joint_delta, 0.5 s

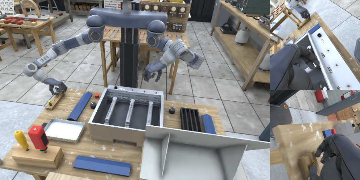R joints 77 68 -85 65 112 -100 -139, 408 -383 19, 28 27 -92, -53 84 8, 10, tips 17 29 106, 18 65 108, 6 43 74, -10 40 66, -21 39 60. L joints 62 78 -59 98 112 -100 -49, 399 222 223, 0 0 -100, 0 100 0, 35, tips 15 -22 124, 24 -72 125, 6 -72 125, -10 -40 66, -21 -39 59. Torso joints 524. Base. Camera 1217 229 761, -79 -10 -61, -15 99 4

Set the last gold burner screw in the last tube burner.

R499499500499500500499491t500504500i501491500m500500500r500500500l500500499 L499500500499500500500501t500499500i500500500m500500500r500500500l500500499 B500500500
